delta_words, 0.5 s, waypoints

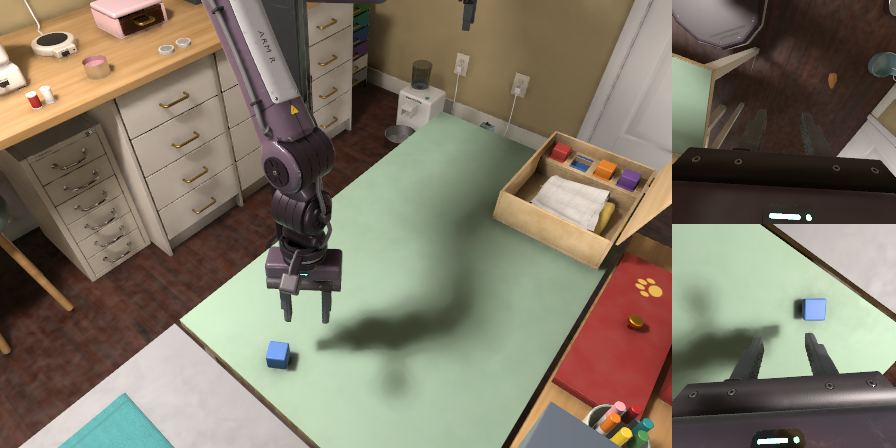R -53 660 438, -1 99 -17, -100 0 6, 50. L 365 572 1336, 6 100 -3, 41 0 91, 41. Base. Camera 759, -1 72 70, 100 1 0

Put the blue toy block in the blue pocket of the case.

R left 46 down 15 near 18 cw 3 open 3 L right 0 B500500500
